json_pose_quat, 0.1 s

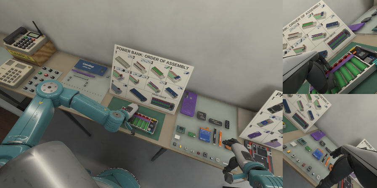R 400 -430 1007, 0 0 -100, 100 0 0, 96, tips 15 -12 123, 21 106 124, 4 106 125. L 488 5 882, 12 -13 -98, -99 9 -13, 6, tips 18 -32 106, 18 -63 108, 6 -44 74. Base. Camera 202 -95 1620, 50 13 -86, 33 -94 5
{"right": {"position": [0.400, -0.430, 1.007], "rotation": [0.001, 0.707, 0.707, 0.000], "gripper": 0.096, "thumb": [0.015, -0.012, 0.123], "index": [0.021, 0.106, 0.124], "middle": [0.004, 0.106, 0.125]}, "left": {"position": [0.488, 0.005, 0.882], "rotation": [0.001, 0.667, -0.740, 0.088], "gripper": 0.006, "thumb": [0.018, -0.032, 0.106], "index": [0.018, -0.063, 0.108], "middle": [0.006, -0.044, 0.074]}, "base": [0.000, 0.000, 0.000]}

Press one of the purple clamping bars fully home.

{"left": {"position": [0.488, 0.004, 0.887], "rotation": [-0.008, 0.671, -0.738, 0.070], "thumb": [0.018, -0.031, 0.106], "index": [0.018, -0.062, 0.108]}}
